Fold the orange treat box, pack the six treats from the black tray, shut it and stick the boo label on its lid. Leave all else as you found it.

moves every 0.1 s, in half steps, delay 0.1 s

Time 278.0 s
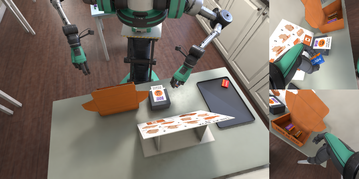C559 R424676398499600500526500403062t515508625i523585626m506586625r490540566l478539560e382614497 L556697379501600500572499570033t515480624i524432626m507431625r490457555l478458551e629652458

L366498498498532501500
L366498498498532501500
L369498495501530502500
L372500493501528502500
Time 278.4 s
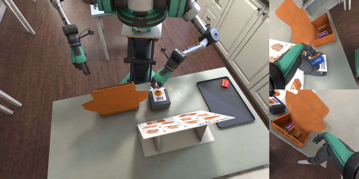C559 R424676398499600500526500403062t515508625i523585626m506586625r490540566l478539560e382614497 L527696378501600500586499551033t515480624i524432626m507431625r490457555l478458551e611669441

L374502489498524501500
L375504486498518501500
L376506481498514501500
L378508477500512503500
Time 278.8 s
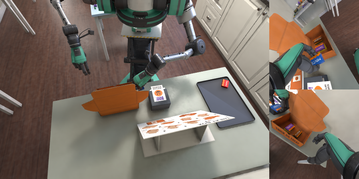C559 R424676398499600500526500403062t515508625i523585626m506586625r490540566l478539560e382614497 L499697376501600501594499534033t515480624i524432626m507431625r490457555l478458551e588674426

L379508476500510503500
L381508474497510502500
L381508474497510502500
L382506476500510503500
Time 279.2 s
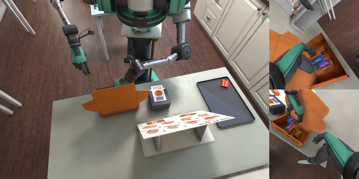C559 R424676398500600500526500403062t515508625i523585626m506586625r490540566l478539560e382614497 L469699370501600500597499523033t515480624i524432626m507431625r490457555l478458551e558669416

L418504482500506503500
L468504493
L498502497
hold
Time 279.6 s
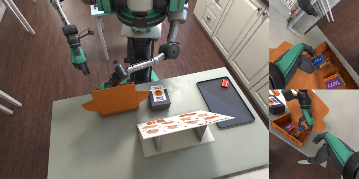C559 R423677398500600500526500403062t515508625i523585626m506586625r490540566l478539560e382614497 L454700367501600500598499519033t515480624i524432626m507431625r490457555l478458551e548665414

hold
L502524499
L500554497
L500566497e502510506
